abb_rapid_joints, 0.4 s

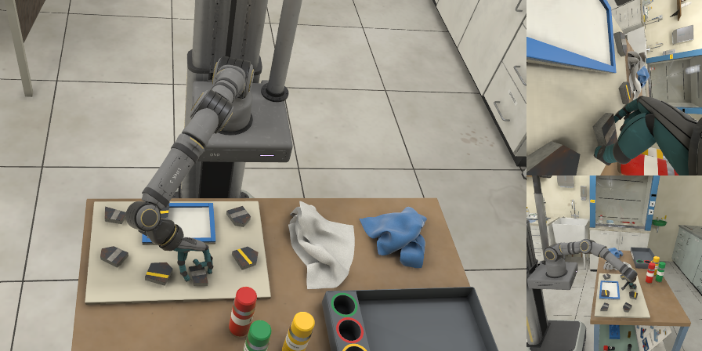R joints 15 64 -23 52 -112 -88 14, 600 -109 27, 51 18 -84, -33 94 0, 30, tips 13 10 104, 13 69 105, 5 37 63. Torso joints 535. Base. Camera 1385 -203 1302, -65 17 -75, 10 99 13
MoveAbsJ [15.2,64.4,-23.5,51.8,-112.4,-87.9,14.2], vmax, fine, tool0;
g_MoveTo 29.6;
Set_thumb [12.9,10.4,104.3];
Set_index [13.2,68.7,105.4];
Set_middle [5.2,36.5,62.5];
Set_torso [535.3];
Set_base [0.0,0.0,0.0];

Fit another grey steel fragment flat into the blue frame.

MoveAbsJ [15.2,64.2,-23.5,52.0,-112.4,-87.9,14.1], vmax, fine, tool0;
g_MoveTo 22.1;
Set_thumb [12.9,15.4,104.3];
Set_index [13.2,63.7,105.4];
Set_middle [5.2,36.5,62.7];
